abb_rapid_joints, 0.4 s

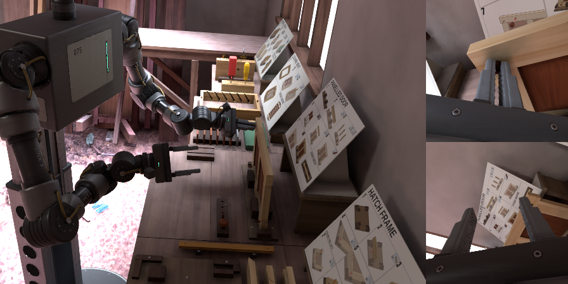R joints 32 23 -95 121 67 -23 -110, 479 -12 338, 87 48 10, 30 -36 -88, 56. L joints -8 35 -21 109 50 -32 165, 514 497 226, 86 48 -18, 31 -76 -58, 7. Torso joints 911. Base. Camera 878 -1045 1015, -28 83 -49, 93 36 7
T_ROB_R: MoveAbsJ [31.9,23.1,-95.3,120.9,67.2,-23.2,-110.4], vmax, fine, tool0;
T_ROB_R: g_MoveTo 56.5;
T_ROB_L: MoveAbsJ [-7.8,34.6,-21.1,108.5,50.2,-31.8,164.7], vmax, fine, tool0;
T_ROB_L: g_MoveTo 6.7;
Set_torso [911.0];
Set_base [0.0,0.0,0.0];

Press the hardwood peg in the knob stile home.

T_ROB_R: MoveAbsJ [31.9,23.2,-95.3,121.2,67.3,-23.2,-110.6], vmax, fine, tool0;
T_ROB_L: MoveAbsJ [-6.5,35.7,-21.6,108.5,49.5,-34.7,165.3], vmax, fine, tool0;
T_ROB_L: g_MoveTo 19.1;
Set_torso [910.0];
Set_base [0.2,0.0,0.0];
